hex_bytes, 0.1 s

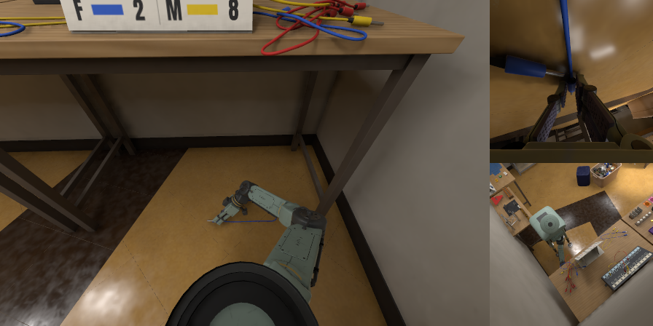R -134 888 443, -63 75 -21, -5 -31 -95, 15. Base. Head -2 47. Camera 912, 0 73 68, 100 0 0

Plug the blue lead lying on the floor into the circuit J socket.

7CC81C7BD800800800FFF800800800800800
